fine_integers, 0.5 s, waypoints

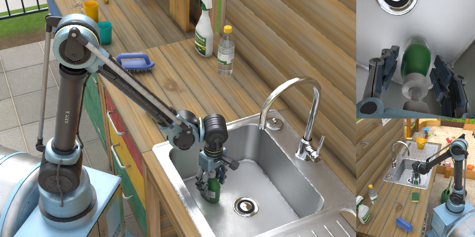R 709 208 708, -1 0 -100, -47 -88 0, 68. Camera 1008 -881 2003, -27 70 -66, 93 36 0
70913,20781,70817,30478,-7580,-95,6761

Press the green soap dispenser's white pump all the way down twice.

70939,20859,75047,30475,-7578,-90,5843
